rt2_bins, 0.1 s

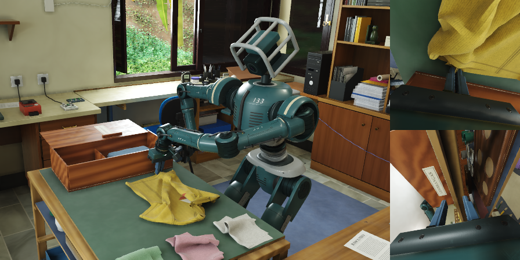R 246 -368 3, 91 42 1, 2 0 -100, 37. L 428 -212 30, 0 -26 -96, 100 0 0, 4. Base. Camera 1235 1148 764, -56 -76 -32, -81 58 3

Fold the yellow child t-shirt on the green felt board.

0 130 129 128 128 128 127 173 128 128 128 128 128 128 253 128 128 128
